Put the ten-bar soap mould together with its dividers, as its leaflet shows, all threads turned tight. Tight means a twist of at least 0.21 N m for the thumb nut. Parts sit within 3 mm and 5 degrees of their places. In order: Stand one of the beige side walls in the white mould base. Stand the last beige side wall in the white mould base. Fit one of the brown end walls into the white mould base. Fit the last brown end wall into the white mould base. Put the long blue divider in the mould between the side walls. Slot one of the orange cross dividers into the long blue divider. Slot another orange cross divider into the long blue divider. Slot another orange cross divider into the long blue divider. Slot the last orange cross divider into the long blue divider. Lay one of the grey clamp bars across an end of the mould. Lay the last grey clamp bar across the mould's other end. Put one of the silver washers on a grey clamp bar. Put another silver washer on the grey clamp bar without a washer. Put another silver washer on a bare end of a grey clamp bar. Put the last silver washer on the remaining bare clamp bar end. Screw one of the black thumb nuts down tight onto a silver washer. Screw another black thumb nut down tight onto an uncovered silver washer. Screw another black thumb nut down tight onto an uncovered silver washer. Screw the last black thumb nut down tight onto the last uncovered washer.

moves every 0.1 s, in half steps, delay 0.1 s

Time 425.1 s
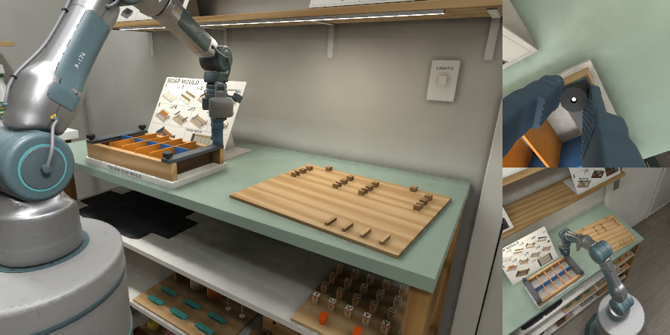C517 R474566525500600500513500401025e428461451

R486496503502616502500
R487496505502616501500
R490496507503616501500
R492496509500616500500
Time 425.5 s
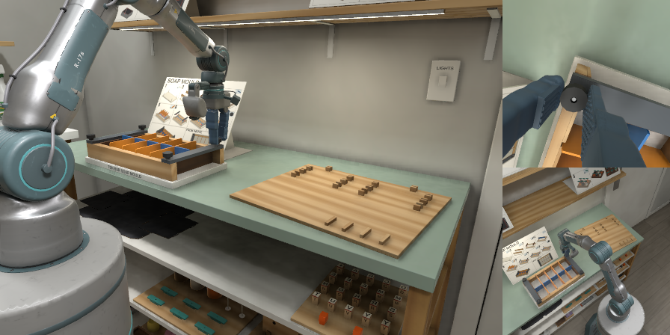C517 R471566526500600500431500428025e427461451

R494496510500616500500
R496496512502616501500
R499498510502616499500
R501498510502616498500
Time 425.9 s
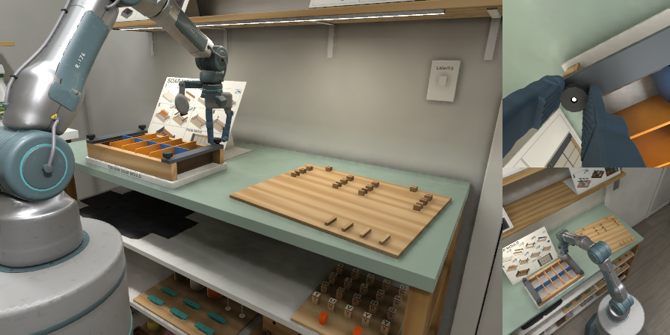C517 R470566528500600500400500502025e427462453

R503496510502616500500
R505496509502616499500
R509496507502616499500
R510498505501616499500
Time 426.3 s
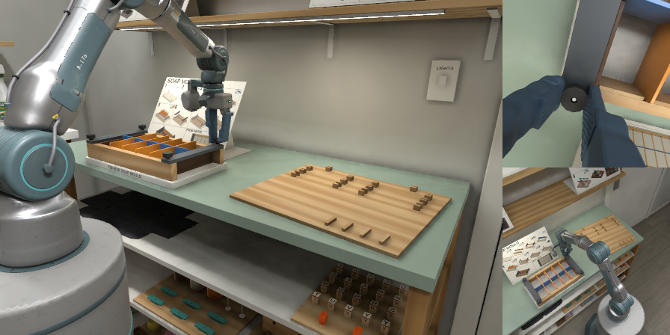C517 R471566530500600500426500567025e428463454

R510498503501616498500
R511498500501616498500
R511498498500616498500
R510496496500616498500
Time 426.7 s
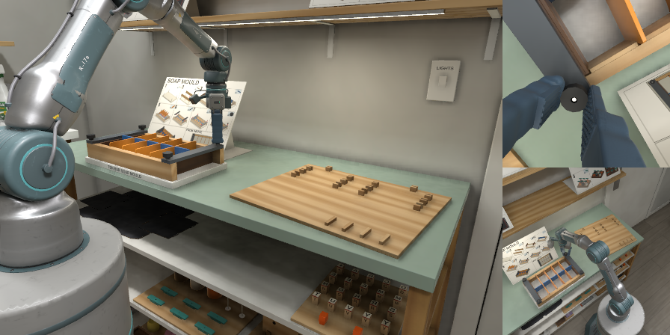C517 R474566531500600500509500600025e429464455

R511498492500616500500
R509498490502616499500
R506498488500616500500
R504498487499616499500
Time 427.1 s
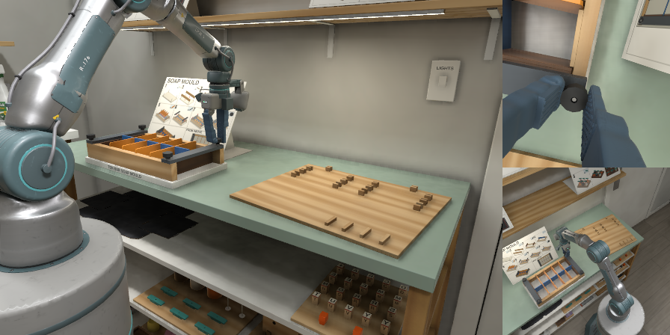C517 R476566530500600501579499561025e430464454

R501498487498616499500
R500498487498606499500
R497498490500586500500
R498496492500556500500
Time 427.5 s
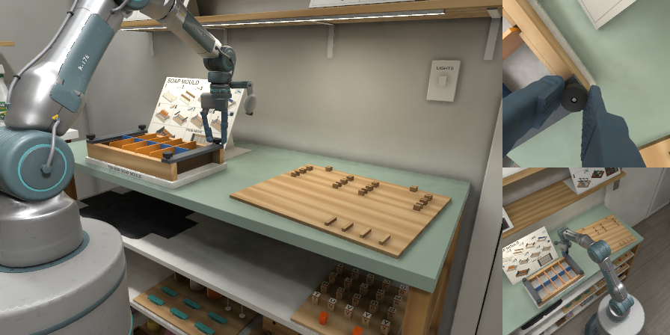C517 R477566528500600501600500496025e430463453

R497496496500526500500
hold
hold
R499496498500500500513
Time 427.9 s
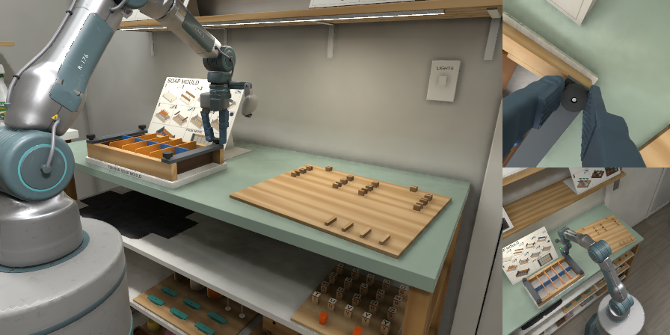C517 R477566527500600500596500471025e430463453

hold
hold
R497498499
R497498499500496500500
